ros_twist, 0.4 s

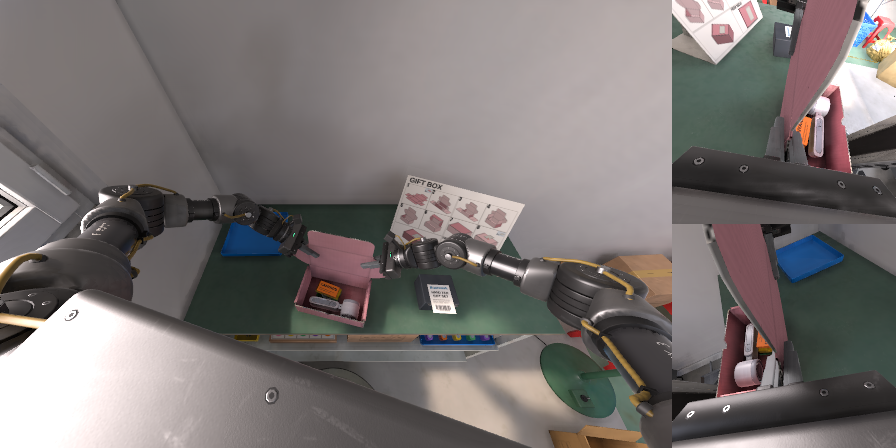R 503 34 958, -5 79 -62, 100 5 -1, 3. L 495 207 957, 3 -79 -62, -100 -5 1, 3. Base. Camera 123 22 1626, 60 18 -78, 29 -96 0

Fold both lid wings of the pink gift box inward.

right_twist: {linear: {x: 0.000, y: 0.000, z: 0.000}, angular: {x: 0.00, y: 0.00, z: 0.00}}
right_gripper: {position: 0.000}
left_twist: {linear: {x: 0.000, y: 0.001, z: 0.000}, angular: {x: 0.01, y: -0.01, z: 0.00}}
left_gripper: {position: 0.024}
cmd_vel: {linear: {x: 0.000, y: 0.000}, angular: {z: 0.000}}
